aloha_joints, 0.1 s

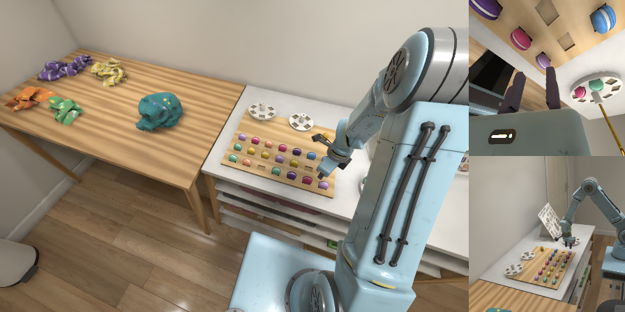R joints -12 33 -11 124 6 28 99, 475 21 96, 0 -1 -100, 90 -44 0, 36. Torso joints 536. Base. Camera 8 209 713, 54 20 -82, 34 -94 0
[-0.209, 0.573, -0.195, 2.161, 0.104, 0.496, 1.734, 0.50, 0.536, 0.000, 0.000, 0.000]

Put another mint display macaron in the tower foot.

[-0.307, 0.576, -0.135, 2.139, 0.021, 0.505, 1.745, 0.50, 0.535, 0.000, 0.000, 0.000]
